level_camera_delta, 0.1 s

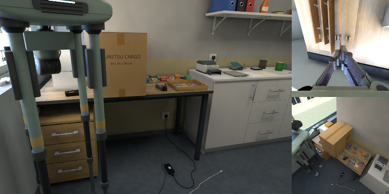R -875 390 1726, -9 94 33, 25 34 -91, 3. Base. Camera 1194, 1 33 94, 100 -2 0

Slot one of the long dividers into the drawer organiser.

R500482500500500500498 B500500500
